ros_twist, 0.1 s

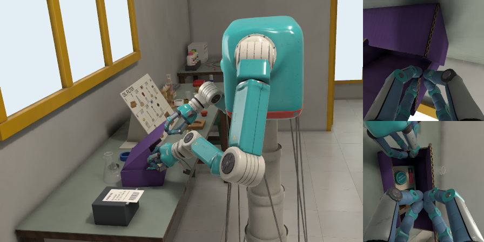R 355 55 178, 74 35 -57, 62 -67 41, 4, tips 0 -10 119, 8 0 119, 0 7 118, -8 0 119. L 397 155 98, 83 -34 -45, -17 61 -77, 9, tips 0 9 122, 12 0 125, 0 -13 125, -10 0 124. Base. Camera -6 1446 685, 20 -93 -31, -98 -19 -8

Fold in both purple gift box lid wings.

right_twist: {linear: {x: 0.000, y: 0.000, z: 0.000}, angular: {x: 0.00, y: 0.00, z: 0.00}}
right_gripper: {position: 0.000}
right_thumb: {thumb_x: 0.000, thumb_y: 0.000, thumb_z: 0.000}
right_index: {index_x: -0.011, index_y: 0.000, index_z: -0.003}
right_middle: {middle_x: 0.000, middle_y: 0.000, middle_z: 0.000}
right_ring: {ring_x: 0.014, ring_y: 0.000, ring_z: -0.008}
left_twist: {linear: {x: 0.000, y: 0.000, z: 0.000}, angular: {x: 0.00, y: 0.00, z: 0.00}}
left_gripper: {position: 0.018}
left_thumb: {thumb_x: 0.000, thumb_y: 0.039, thumb_z: 0.003}
left_index: {index_x: 0.036, index_y: 0.000, index_z: 0.000}
left_middle: {middle_x: 0.000, middle_y: -0.034, middle_z: -0.001}
left_ring: {ring_x: -0.045, ring_y: 0.000, ring_z: -0.001}
cmd_vel: {linear: {x: 0.000, y: 0.000}, angular: {z: 0.00}}
